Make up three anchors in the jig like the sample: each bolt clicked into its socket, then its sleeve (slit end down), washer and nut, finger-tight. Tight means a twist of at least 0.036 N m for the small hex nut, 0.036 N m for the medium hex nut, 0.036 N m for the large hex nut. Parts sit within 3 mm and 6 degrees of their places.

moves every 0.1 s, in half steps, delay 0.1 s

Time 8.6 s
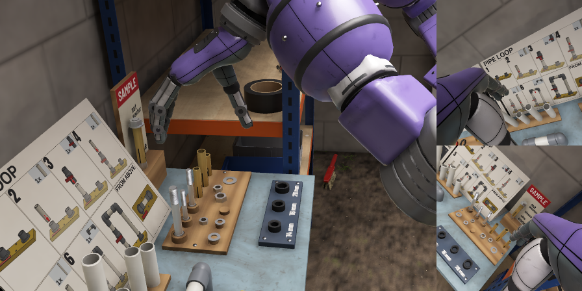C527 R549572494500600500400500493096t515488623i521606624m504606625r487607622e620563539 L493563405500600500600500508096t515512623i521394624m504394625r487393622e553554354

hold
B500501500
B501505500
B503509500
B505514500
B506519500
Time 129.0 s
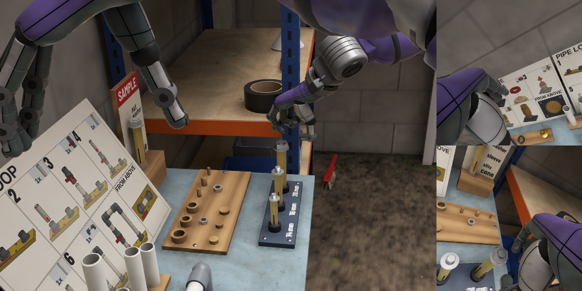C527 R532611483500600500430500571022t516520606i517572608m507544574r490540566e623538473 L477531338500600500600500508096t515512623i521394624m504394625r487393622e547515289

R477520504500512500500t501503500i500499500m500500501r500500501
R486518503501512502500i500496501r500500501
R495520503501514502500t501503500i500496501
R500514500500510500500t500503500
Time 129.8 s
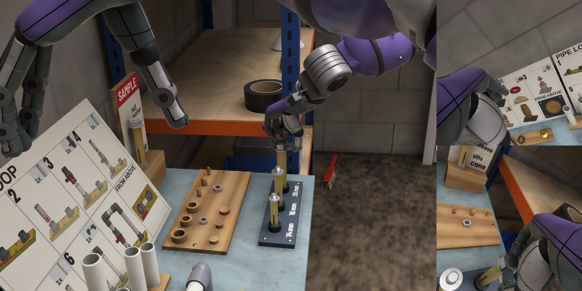C527 R528616484500600500439500579011t517528606i518564608m507544575r490540566e614542475 L477531338500600500600500508096t515512623i521394624m504394625r487393622e547515289

Rt501501499i501496498m500500499r500500499
Rt501505498i502491497m500500497r500500497
Rt500509496i502488495
Rm500500497r500500497
Rt501510496i502488495m500500497r500500497
Rt501510496m500500497r500500497
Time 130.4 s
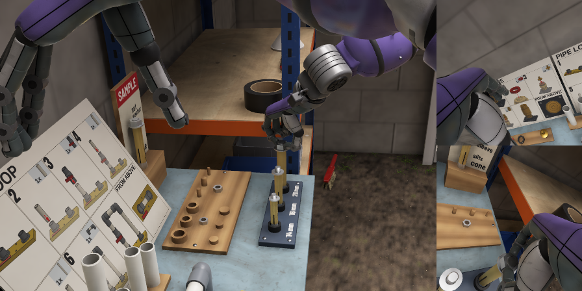C527 R528616484500600500439500579010t517529606i518563608m507544571r490540563e615542475 L477531338500600500600500508096t515512623i521394624m504394625r487393622e547515289

R501502497500508500500m500500497r500500497
R501502497500522500500
R499502498500530500500m500500497r500501497
R499502498500534500500
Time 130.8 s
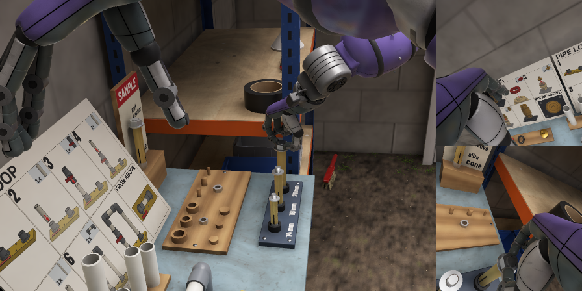C527 R528616484499600500444500583009t518529606i518564608m507544568r490540560e613543475 L478531338500600500600500508096t515512623i521394624m504394625r487393622e547515289

R501502497500534500500m500500497r500501498
R501502497500534500500
R499502498499534498500m500501498r500501499
R499502498499536498500
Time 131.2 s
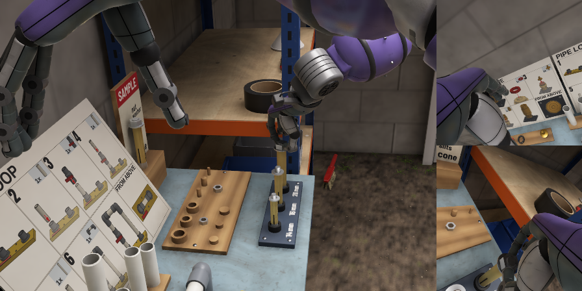C527 R528616484499600500465500594009t517529607i519564608m507544565r490541557e609545476 L477531338500600500600500508096t515512623i521394624m504394625r487393622e547515289

R499502498500534500500
R501502497500534500500
R501502497499528498500
R500500500500500500500
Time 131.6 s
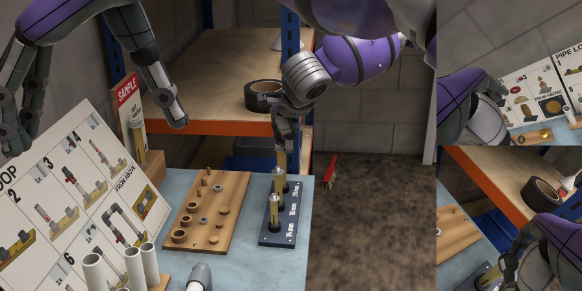C527 R528616484499600500488500599010t516529607i519564609m507545563r490542556e603548476 L478531338500600500600500508096t515512623i521394624m504394625r487393622e547515289

hold
hold
hold
hold
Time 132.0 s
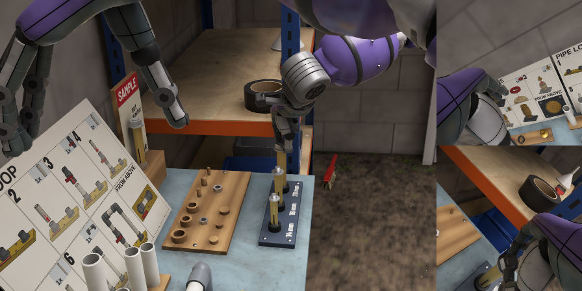C527 R528616484499600500488500599010t516529607i519564609m507545563r490542556e603548476 L477531338500600500600500508096t515512623i521394624m504394625r487393622e547515289

Rt503509496m500500499r500501499
Rt501505498i500494497
R500498500t500499500i500500501m500500501r500499500
Ri500501500m500500501r500499501
R500498500t500498500i500502500
Rt500498500i500502499
Rt500496501i500503500
Rt500493500i499507499m500499504r500499504
